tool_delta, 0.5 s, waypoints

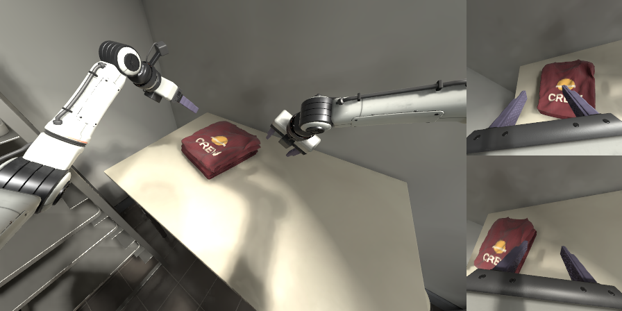R 172 357 456, 0 78 62, 73 43 -53, 87. L -188 254 578, 24 70 67, 84 20 -51, 94. Base. Head 0 42. Camera 559, 0 67 74, 100 0 0

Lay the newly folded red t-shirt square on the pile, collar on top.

R508540438499500499513 L494540479500500500506 B500500500
